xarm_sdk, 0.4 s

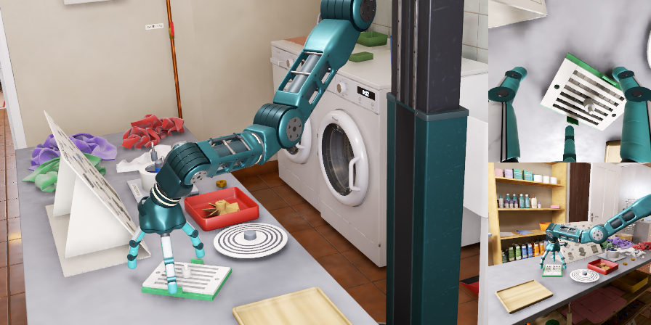R 577 266 852, 0 0 -100, -87 50 0, 148, tips 0 -83 153, 72 41 153, -72 41 153. Base. Camera 625 1483 1514, -17 -92 -35, -98 20 -7
arm.set_servo_cartesian([577.0, 266.5, 852.2, -180.0, -0.2, -120.0])
arm.set_gripper_position(850)
arm.move_thumb(0.0, -82.5, 153.0)
arm.move_index(71.7, 41.4, 152.8)
arm.move_middle(-71.6, 41.4, 152.7)
base.move(0.0, 0.0, 0.0)

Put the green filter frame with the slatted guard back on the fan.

arm.set_servo_cartesian([576.9, 266.5, 841.5, -180.0, -0.2, -120.6])
arm.set_gripper_position(705)
arm.move_thumb(0.0, -68.7, 152.2)
arm.move_index(63.8, 37.0, 152.1)
arm.move_middle(-56.6, 32.9, 152.0)
